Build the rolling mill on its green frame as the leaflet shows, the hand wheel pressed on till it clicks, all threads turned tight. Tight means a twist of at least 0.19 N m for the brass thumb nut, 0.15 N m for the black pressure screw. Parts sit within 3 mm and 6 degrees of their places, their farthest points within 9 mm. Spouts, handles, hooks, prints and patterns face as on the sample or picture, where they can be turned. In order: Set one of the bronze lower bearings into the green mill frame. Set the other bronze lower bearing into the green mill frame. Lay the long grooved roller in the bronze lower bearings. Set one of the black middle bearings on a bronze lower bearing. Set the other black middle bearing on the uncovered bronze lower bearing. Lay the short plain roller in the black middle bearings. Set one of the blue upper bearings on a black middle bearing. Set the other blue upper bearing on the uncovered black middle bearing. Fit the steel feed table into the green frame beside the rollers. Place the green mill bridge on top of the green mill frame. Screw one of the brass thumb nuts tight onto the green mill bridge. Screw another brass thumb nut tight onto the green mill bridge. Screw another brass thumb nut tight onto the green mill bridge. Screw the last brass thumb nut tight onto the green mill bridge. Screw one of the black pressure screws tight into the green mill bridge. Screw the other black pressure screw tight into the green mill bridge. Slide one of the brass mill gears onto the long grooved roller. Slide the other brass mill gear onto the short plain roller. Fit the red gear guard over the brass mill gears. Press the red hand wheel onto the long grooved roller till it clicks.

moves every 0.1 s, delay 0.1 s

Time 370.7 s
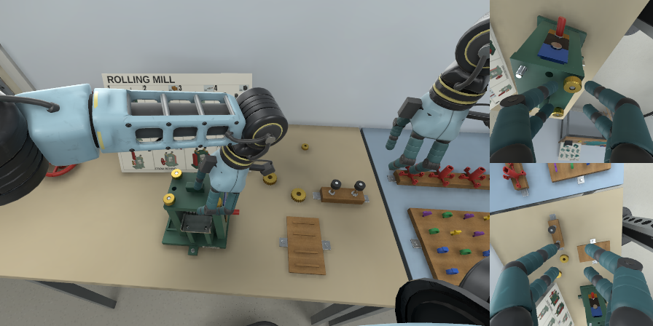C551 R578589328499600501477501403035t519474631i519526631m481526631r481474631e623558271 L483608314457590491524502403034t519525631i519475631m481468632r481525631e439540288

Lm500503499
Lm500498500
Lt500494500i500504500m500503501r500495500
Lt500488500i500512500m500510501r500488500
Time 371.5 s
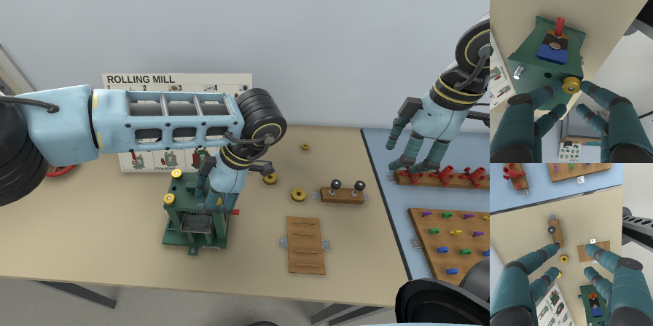C551 R578588328499600501477501403035t519474631i519526631m481526631r481474631e623558271 L483608314458590490524501403022t519519632i519481632m481486631r481515631e438541288

Lt500467482i500541472m500538473r500462473
Lt500463476i500547462m500538467r500462467
Lt500464478i500546464m500534470r500466470
L498499499500499500500i500546463
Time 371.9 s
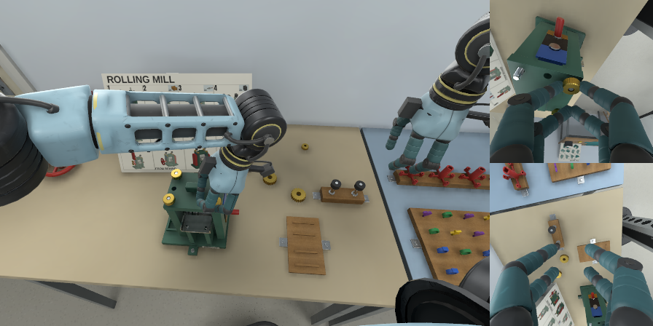C551 R577589328499600501477500403035t519474631i519526631m481526631r481474631e623558271 L483608314458590490524500403017t519516630i519483631m481496627r481505627e438541287

Li500547462m500534469r500465469
hold
hold
L498500499
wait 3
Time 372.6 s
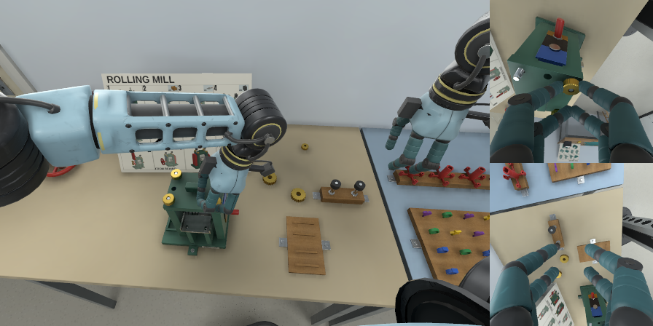C551 R577589328499600501477500403035t519474631i519526631m481526631r481474631e623558271 L483608314458590489525500403016t519515630i519484631m481496627r481505627e438541288

Lt499476488i500535479m500525482r500475482
L496499499t500494498i500509497m500506497r500494497
Lt500502500i500498500m500498500r500502500
Lt500503500i500496500m500495500r500505500
Lt500506500i500494500m500490501r500510501
L497499498t499508500i500492500m500485502r500514502
Lt499508500i500495500m500486503r500513503
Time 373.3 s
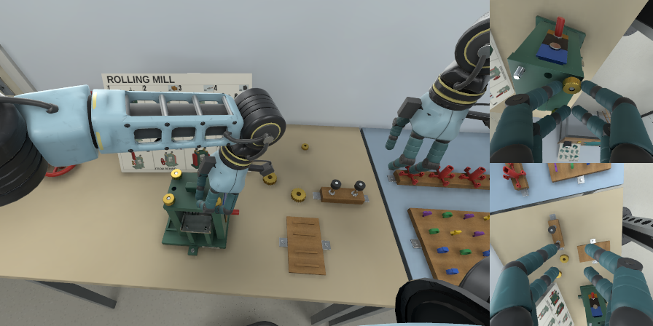C551 R577589328499600501477500403035t519474631i519526631m481526631r481474631e623558271 L482608314458590489525500403025t520520631i519480631m481490627r481510627e438541287

Lt499503500m500489502r500510502
Lt500499500m500494502r500506502
hold
hold
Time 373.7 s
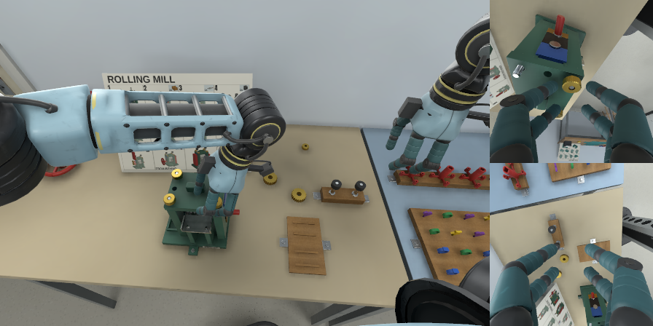C551 R578589328499600501477500403035t519474631i519526631m481526631r481474631e623558271 L482608314458590489525500403036t519526631i519475631m481477630r481523630e438541287

L499500499
L499500499500502500500
L499500499500506500500
L499499499500509500500
L499499499500508500500
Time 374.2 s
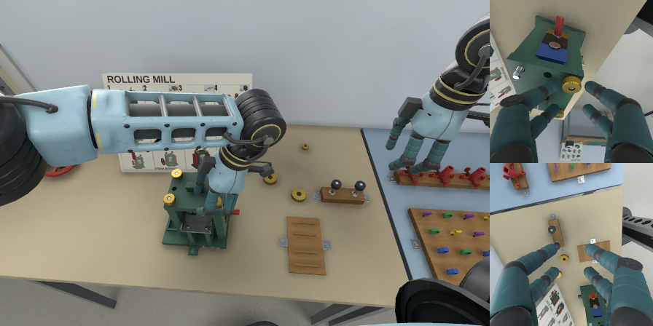C551 R578589328499600501477500403035t519474631i519526631m481526631r481474631e623558271 L482608314457590491521500402034t519525631i519475631m481475631r481525631e438541287

hold
hold
Lt500493500i500508500m500508500r500492500
Lt500489500i500512500m500512500r500488500
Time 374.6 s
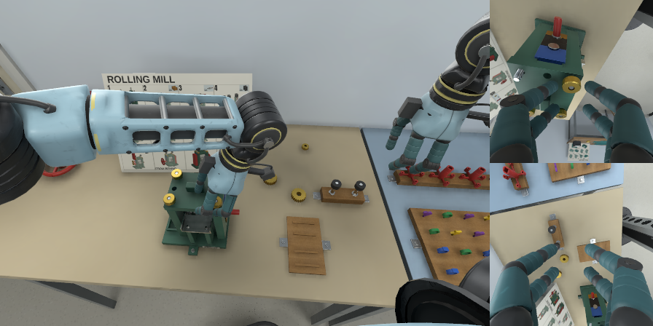C551 R578588328499600501477500403035t519474631i519526631m481526631r481474631e623558271 L482608314457590493516500401034t519525631i519475631m481475631r481524631e438540287

Lt500489500i500512500
Lt500495498i500509497m500510497r500491497
Lt500482491i500529484m500526485r500474485
Lt500471482i500544467m500539470r500461470
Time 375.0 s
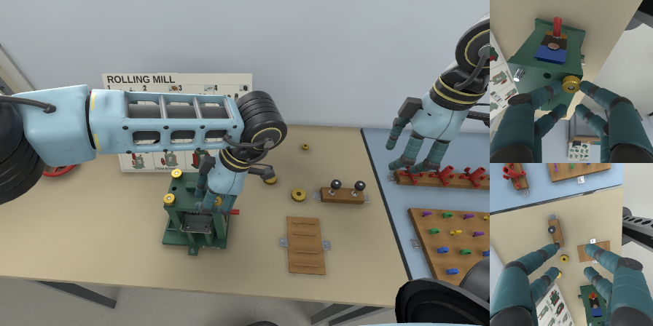C551 R578589328499600501477500403035t519474631i519526631m481526631r481474631e623558271 L482608314457590493516500401020t519518631i519482632m481488630r481512630e438540287

Lt500468479i500546462m500536468r500464468
Lt500466478i500547461m500535469r500465469
Lt500466479m500534470r500466470
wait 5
L500499500500512500500
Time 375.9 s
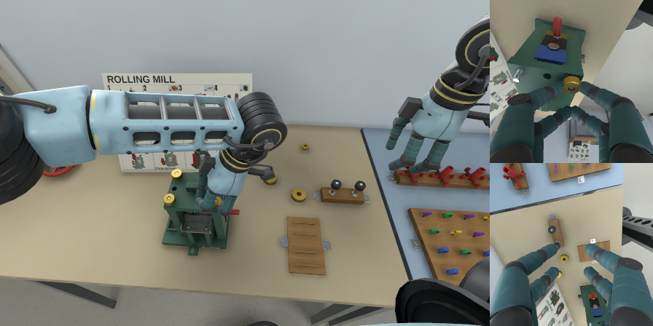C551 R578588328499600501477500403035t519474631i519526631m481526631r481474631e623558271 L482608314457590493515500401016t518516630i519484630m481495626r481505626e438540287

L500499501500522500500
L500498501500522500500
hold
hold
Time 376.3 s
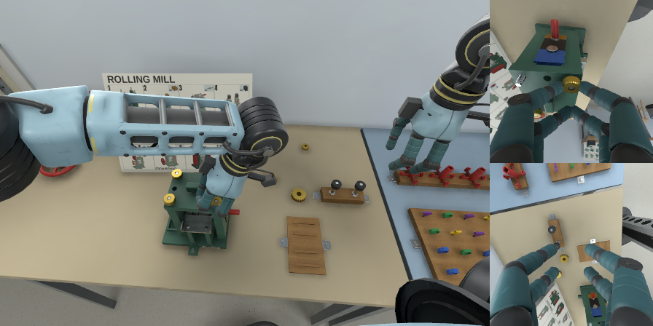C551 R578588328499600501477501403035t519474631i519526631m481526631r481474631e623558271 L482608315456590501499500400016t519516629i519484630m481495626r481505626e438539287

L500499499
L500499499500501499500
hold
hold
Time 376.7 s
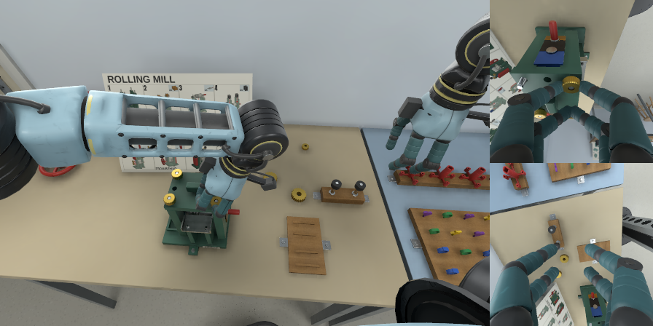C551 R578588328499600501477500403035t519474631i519526631m481526631r481474631e623558271 L482608315456590503494500400016t520516629i519484630m481495626r481505626e437539287

hold
L500499500500507500500
L500499500500512500500
L500499500500511500500
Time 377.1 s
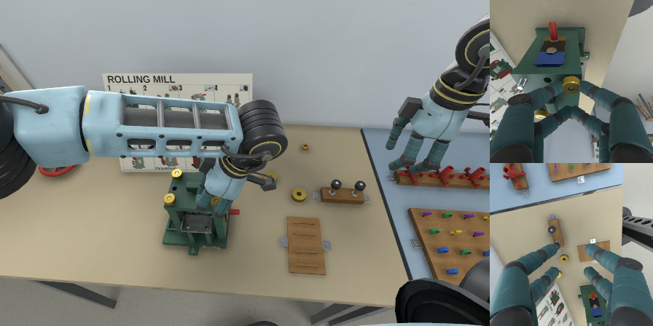C551 R578588328499600501477500403035t519474631i519526631m481526631r481474631e623558271 L482608315456590504491500400016t520516629i519484630m481495626r481505626e437539287

hold
Lt498468481i500547460
hold
hold
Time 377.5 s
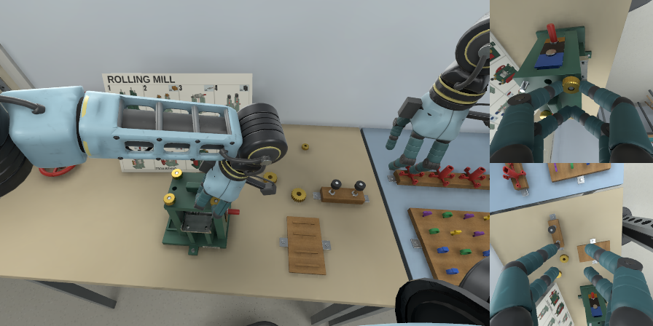C551 R578588328499600501477500403035t519474631i519526631m481526631r481474631e623558271 L483608315457590507484500401016t520516629i519484630m481495626r481505626e436538287

L499499500500505500500
L499499500500508500500
hold
hold
hold
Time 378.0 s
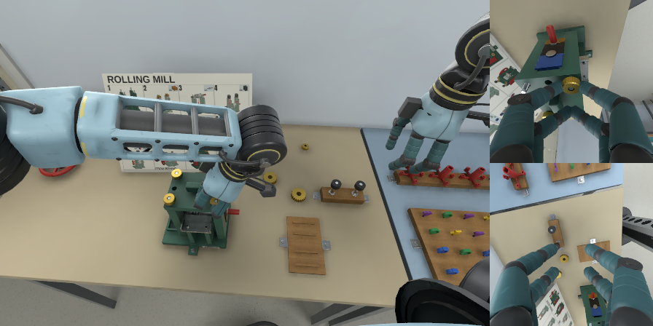C551 R578588328499600501477500403035t519474631i519526631m481526631r481474631e623558271 L483608315457590509479500402016t519516629i519484630m481495626r481505626e436538287

hold
Lt499475487i501540473m500528479r500472479
Lt500491497i500516494m500511495r500489495
Lt500501500i500499500m500499500r500501500
Lt500503500i500497500m500497500r500503500
L499499499t499505500i500495500m500496500r500504500
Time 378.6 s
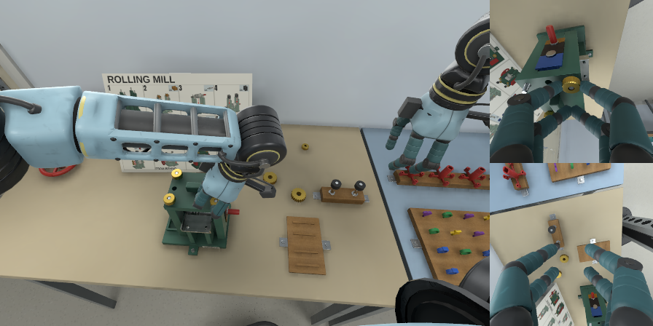C551 R578588328499600501477501403035t519474631i519526631m481526631r481474631e623558271 L483608316457590510477500403020t520518629i519482631m481494627r481507627e436538287

Lt499508500i500493499m500488502r500512502
Lt499509501i500495500m500486503r500514503
Lt500503501m500487503r500513503
Lt500500501m500491502r500509502
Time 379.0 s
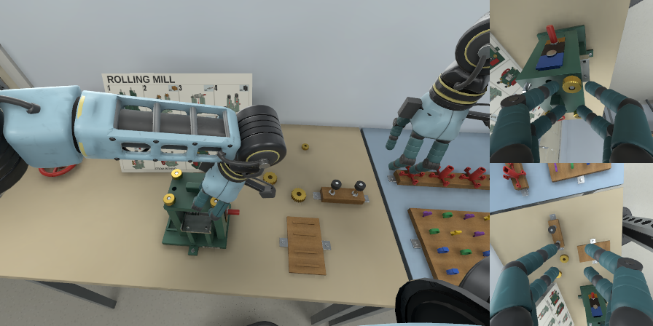C551 R578589328499600501477500403035t519474631i519526631m481526631r481474631e623558271 L482608315457590510477500403034t519526630i519476631m481483629r481518629e436538287

Lm500493502r500505502
Lm500494502r500503501
hold
Lm500495501
Lm500496501
Lm500496501
hold
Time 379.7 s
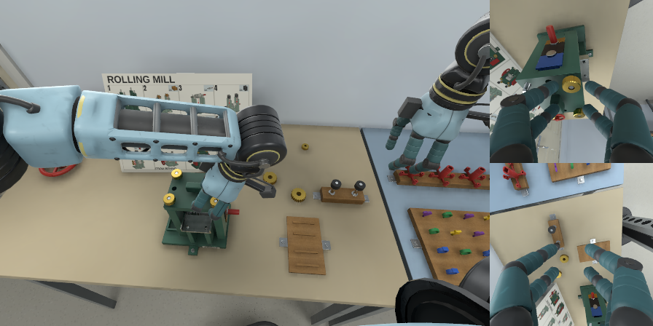C551 R578589328499600501477500403035t519474631i519526631m481526631r481474631e623558271 L482608315457590510477500403034t519525631i519475631m481474631r481525631e436538287

hold
R495508510502504501500 L498489499500499499500t500511500i500488500m500485500r500512500
R490518523504508502500 L495478499501496499500m500483500
R485530538506514504500 L483470498506484496500m500489499
R481538549508518506500 L471469496511471494500m500499499r500504500
R479543555509521507500 L461473495515460492500m500503500
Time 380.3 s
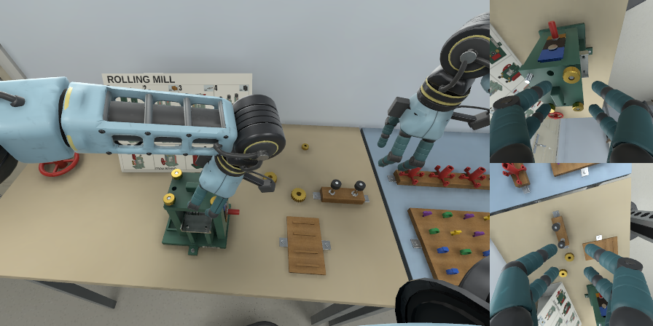C551 R575593334498600503470502405036t519474631i519526631m481526631r481474631e622555274 L481603315458590510481502402054t519535631i519466631m481461631r481535631e433535286

R478546558510522507500 L456478494516454491500
R478547559510522508500 L454482493516452491500
R478547560510522508500e479488541 L454484492516452491500
R478547560510522509500e475496542 L455485491516451492500
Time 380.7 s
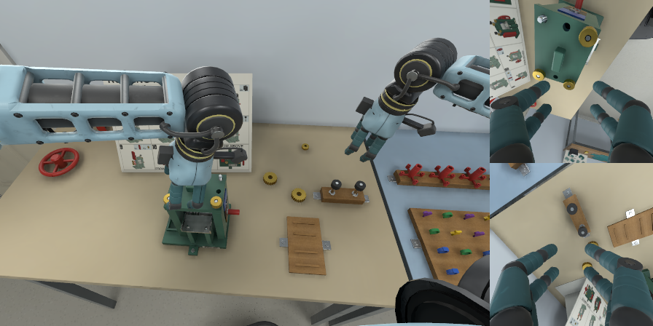C551 R568607352492599513449507414036t518474631i519526631m481526631r481474631e619548284 L469595314463593507528518406056t519536631i519464631m481463631r481536631e419531281

R477548560509521510500e470501544 L455487490516451492500
R477548560509521511500 L455488489515450492500
R477548560509521511500 L454490488515450493500
R476548560509521511500 L454492486513450493500
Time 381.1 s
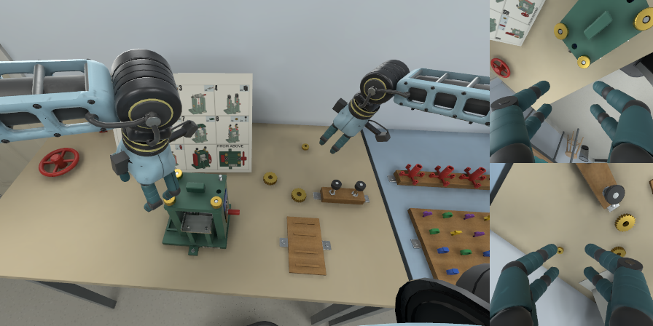C551 R561623372487596523430507429036t519474631i519526631m481526631r481474631e609547298 L455591311469595505573528438056t519536631i519464631m481464631r481536631e405529272

R477546558509521511500 L455493485513450493500e464500463
R479542552508519511500 L456495483512450493500e466502461
R483534543507516509500 L456497482511450493500e468504459
R489522528505511506500 L456498480510450493500
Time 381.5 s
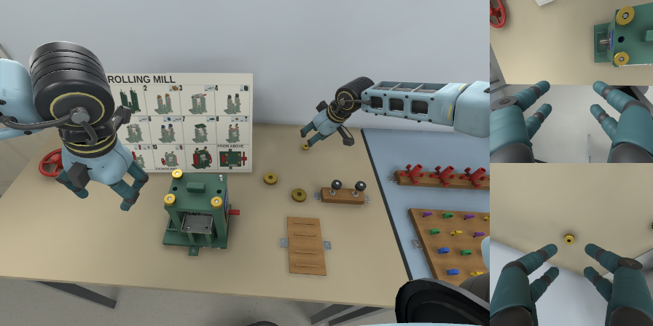C551 R554638390482593533415503447036t519474631i519526631m481526631r481474631e596553310 L441589307474596504596526490056t519536631i519464631m481464631r481536631e393529260

L456499479510449493500
L456499478510449493500
L456500478510449493500
R500500499 L456500479509449493500
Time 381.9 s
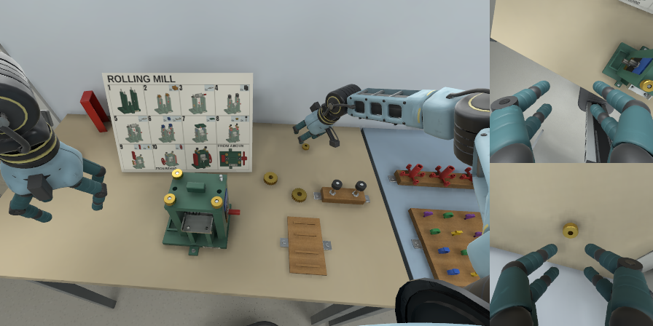C551 R552643398480590538411500455036t519474631i519526631m481526631r481474631e590557314 L427588301481598503588516545056t519536631i519464631m481464631r481536631e383532245

L456500479508449494500
L458500477506449494500
L460500474505449495500
R500499499 L462500470503449495500
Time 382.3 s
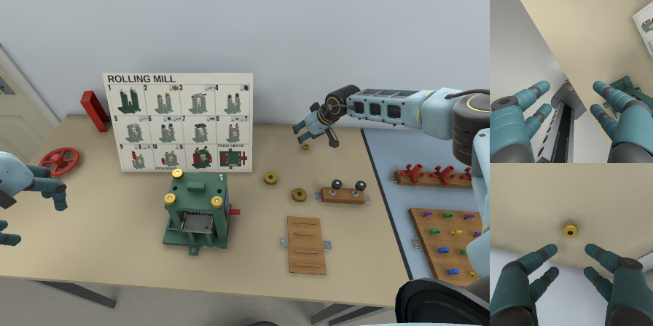C551 R552643398480590539411500455036t519474631i519526631m481526631r481474631e589558314 L413588294487599503550504586056t519536631i519464631m481464631r481536631e378538229

L464499468502449495500
L464499468501448495500
L464499468501448495500
L464499468501448495500
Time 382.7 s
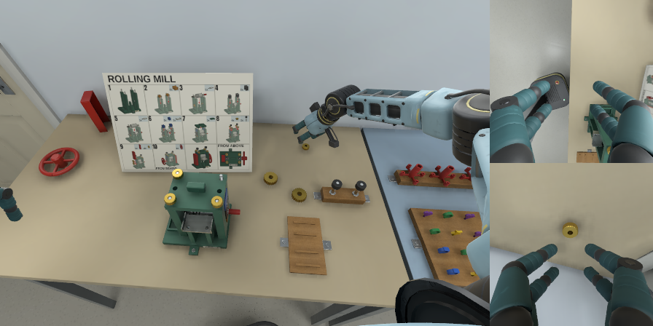C551 R552643398480590539411500455036t519474631i519526631m481526631r481474631e589558314 L402588285492600500496499600056t519536631i519464631m481464631r481536631e376545215

L465500468501450495500
L469500471501455496500
L474500475501462497500
L484500483500475498500e505511485
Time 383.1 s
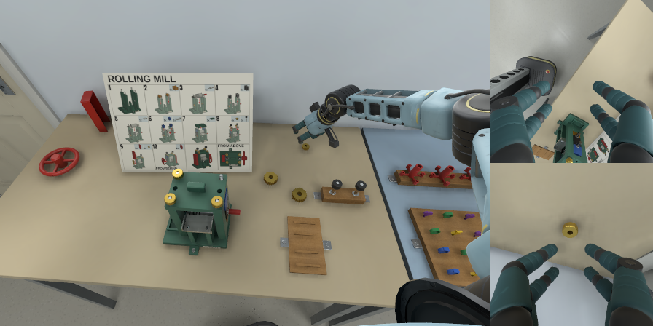C551 R552643398480590539411500455036t519474631i519526631m481526631r481474631e589558314 L391588275499600500444500583056t519536631i519464631m481464631r481536631e378551202

Re498500501 L492499491
hold
L499499499
hold
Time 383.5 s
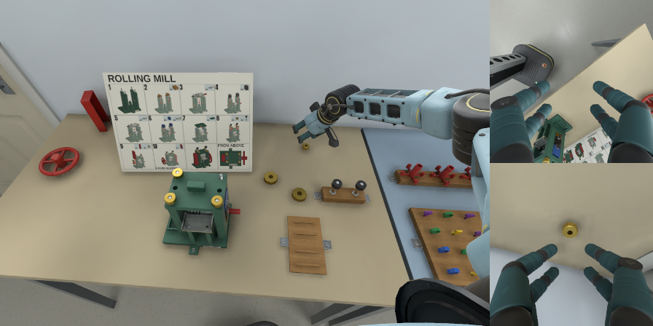C551 R552643398481590539411500455036t519474631i519526631m481526631r481474631e589558314 L387588271501600500428501569056t519536631i519464631m481464631r481536631e380553198

hold
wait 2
L502500500
R500499499
hold
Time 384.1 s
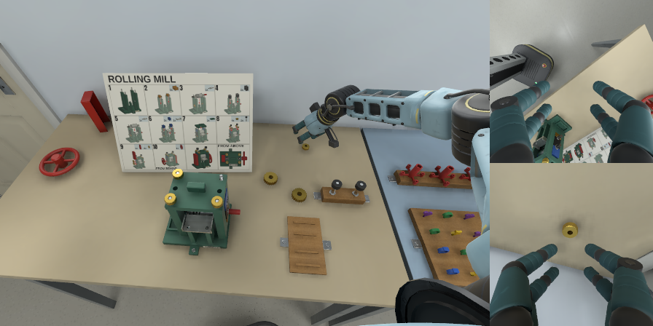C551 R552643398481590539411500455036t519474631i519526631m481526631r481474631e589558314 L386589271501600500427501569056t519536631i519464631m481464631r481536631e380553198

hold
hold
R501509498
R502518498501499500500
R502524498
